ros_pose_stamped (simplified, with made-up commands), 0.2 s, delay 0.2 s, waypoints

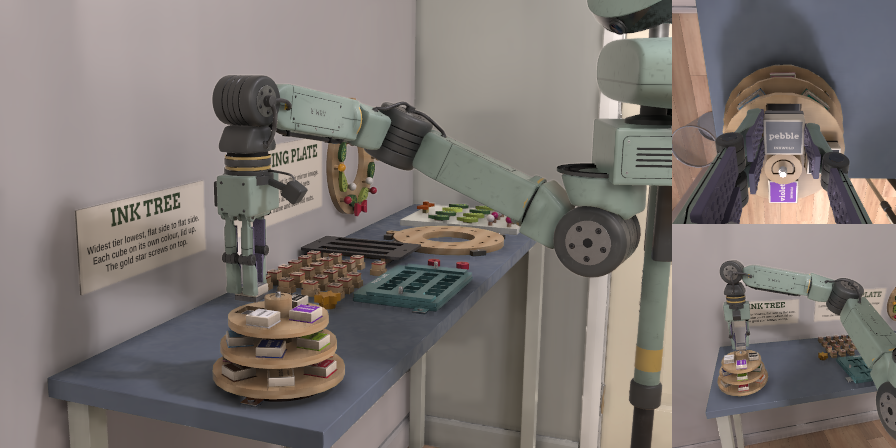R 726 205 149, 0 0 -100, -28 -96 0, 33. Camera 445 1316 450, 14 -97 -19, -99 -14 0
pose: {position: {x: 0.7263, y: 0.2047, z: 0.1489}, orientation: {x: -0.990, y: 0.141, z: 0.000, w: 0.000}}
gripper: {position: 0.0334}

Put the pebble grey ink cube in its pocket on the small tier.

pose: {position: {x: 0.7271, y: 0.2047, z: 0.1295}, orientation: {x: -0.989, y: 0.145, z: 0.001, w: 0.000}}
gripper: {position: 0.0176}
